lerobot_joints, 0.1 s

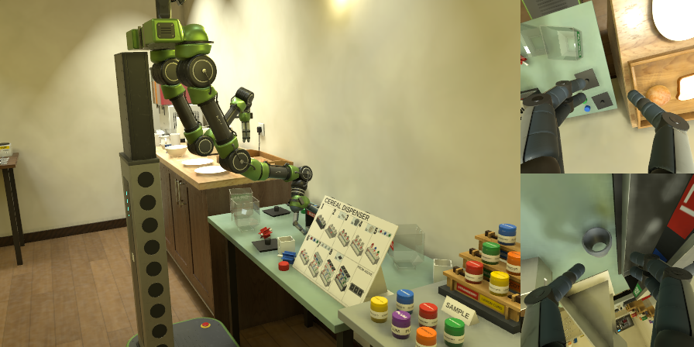R joints -8 16 61 -18 -107 25, 533 -270 822, 24 -52 -82, 95 -5 31, 64, tips 0 -41 145, 12 40 147, -12 40 147. L joints 11 16 120 -36 -109 -140, 505 367 1131, 0 0 -100, 32 95 0, 59, tips 0 38 145, 12 -38 146, -12 -38 147. Torso joints 745. Base. Camera -431 -1948 1494, 39 89 -22, 91 -41 -4
{"right_j1.pos": -7.7, "right_j2.pos": 16.4, "right_j3.pos": 61.4, "right_j4.pos": -18.4, "right_j5.pos": -106.6, "right_j6.pos": 25.1, "right_grip.pos": 51, "right_thumb_x.pos": 0.0, "right_thumb_y.pos": -41.3, "right_thumb_z.pos": 145.4, "right_index_x.pos": 11.5, "right_index_y.pos": 39.8, "right_index_z.pos": 146.8, "right_middle_x.pos": -11.5, "right_middle_y.pos": 39.9, "right_middle_z.pos": 146.7, "left_j1.pos": 11.1, "left_j2.pos": 15.9, "left_j3.pos": 119.7, "left_j4.pos": -36.2, "left_j5.pos": -108.5, "left_j6.pos": -140.1, "left_grip.pos": 47, "left_thumb_x.pos": 0.0, "left_thumb_y.pos": 38.3, "left_thumb_z.pos": 144.9, "left_index_x.pos": 11.5, "left_index_y.pos": -38.3, "left_index_z.pos": 146.4, "left_middle_x.pos": -11.5, "left_middle_y.pos": -38.0, "left_middle_z.pos": 146.7, "t1.pos": 745.2, "forward.pos": 0.0, "left.pos": 0.0, "turn_left.pos": 0.0}

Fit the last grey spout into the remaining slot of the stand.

{"right_j1.pos": -7.7, "right_j2.pos": 18.7, "right_j3.pos": 53.5, "right_j4.pos": -18.1, "right_j5.pos": -101.7, "right_j6.pos": 26.2, "right_grip.pos": 51, "right_thumb_x.pos": 0.0, "right_thumb_y.pos": -41.6, "right_thumb_z.pos": 145.2, "right_index_x.pos": 11.5, "right_index_y.pos": 40.0, "right_index_z.pos": 146.7, "right_middle_x.pos": -11.5, "right_middle_y.pos": 40.0, "right_middle_z.pos": 146.6, "left_j1.pos": 11.1, "left_j2.pos": 16.0, "left_j3.pos": 119.6, "left_j4.pos": -36.2, "left_j5.pos": -108.5, "left_j6.pos": -140.1, "left_grip.pos": 47, "left_thumb_x.pos": 0.0, "left_thumb_y.pos": 38.6, "left_thumb_z.pos": 145.0, "left_index_x.pos": 11.5, "left_index_y.pos": -38.3, "left_index_z.pos": 146.4, "left_middle_x.pos": -11.5, "left_middle_y.pos": -37.9, "left_middle_z.pos": 146.2, "t1.pos": 745.2, "forward.pos": 0.0, "left.pos": -0.1, "turn_left.pos": 0.0}
